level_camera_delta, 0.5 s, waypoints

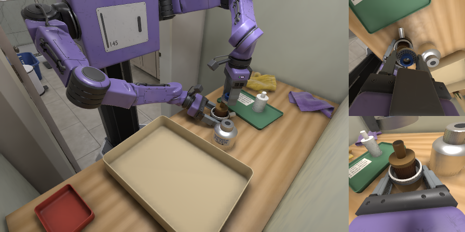R 188 489 558, 89 36 -28, -30 0 -95, 77. L 207 380 546, 0 100 0, 5 0 -100, 53. Camera 511, 1 66 75, 100 -2 0

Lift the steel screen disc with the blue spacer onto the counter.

R500499500500500500491 L543538463500500500492
